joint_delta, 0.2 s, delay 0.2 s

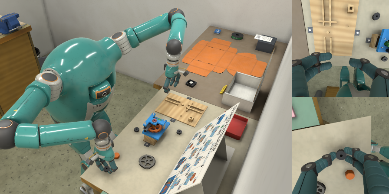R joints 100 86 -78 121 96 -79 -121, 430 -273 879, -1 0 -100, -100 2 1, 17, tips 0 -17 145, 12 16 147, -12 17 146. L joints 127 83 -89 122 -70 85 -19, 415 217 986, 0 0 -100, 11 -99 0, 36, tips 0 27 129, 12 -25 131, -12 -26 130. Torso joints 411. Base. Camera 937 -682 1783, -46 62 -64, 80 61 1

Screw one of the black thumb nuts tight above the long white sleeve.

R564398527466534439479485t500506498i500494498m500495498 L501501501500501501500501t500500500i500501500m500500500 B500500500
